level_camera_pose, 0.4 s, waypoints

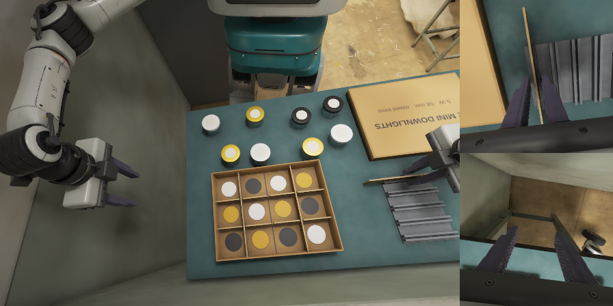R -323 487 113, 0 100 0, -9 0 100, 63. L 392 587 145, 0 100 0, 8 0 -100, 20. Base. Camera 1425, -13 92 37, 99 14 0
R419622278500600500491500600063 L598647286500600500508500400020 B500500500

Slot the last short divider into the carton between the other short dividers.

L598647286500600500508500400000
